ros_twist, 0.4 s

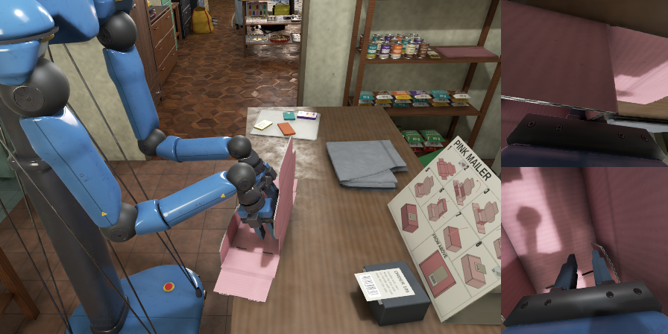R 516 -87 837, 32 6 -95, 92 -27 29, 30. L 549 83 825, 55 -13 -83, 23 97 0, 6. Base. Camera 504 -821 1571, -4 83 -56, 100 3 -2

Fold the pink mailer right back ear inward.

right_twist: {linear: {x: -0.131, y: -0.038, z: 0.107}, angular: {x: 0.21, y: 0.14, z: 0.05}}
right_gripper: {position: 0.058}
left_twist: {linear: {x: -0.001, y: 0.000, z: 0.000}, angular: {x: 0.00, y: 0.00, z: 0.00}}
left_gripper: {position: 0.000}
cmd_vel: {linear: {x: 0.000, y: 0.000}, angular: {z: 0.000}}
